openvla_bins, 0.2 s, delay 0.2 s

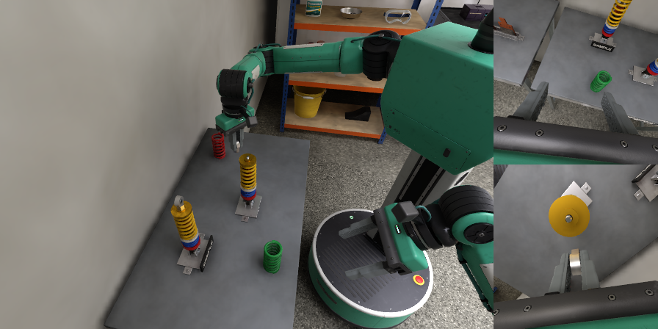R -32 -62 866, 1 71 70, -75 47 -47, 14. L 202 174 543, -70 46 55, 10 -70 71, 76. Base. Camera 1584, -2 -71 -70

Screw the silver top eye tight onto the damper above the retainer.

130 127 123 128 128 128 1 128 128 128 128 128 128 176 128 128 128
